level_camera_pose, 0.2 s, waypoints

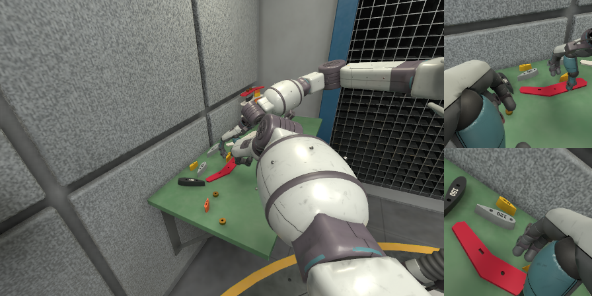R 10 532 869, 4 100 -3, -87 5 50, 69, tips 22 14 153, 34 102 154, 9 105 154. L 76 396 576, 23 89 38, 86 0 -52, 35, tips 23 -20 140, 24 -96 141, 8 -55 92. Base. Camera 1422, -4 49 87, 100 8 0
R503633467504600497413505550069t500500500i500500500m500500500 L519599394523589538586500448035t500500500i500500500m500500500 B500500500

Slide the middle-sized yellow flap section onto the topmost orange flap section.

R502629469508600497400508500039t500515500i500481500m500481500 L519599394523589539586500449035
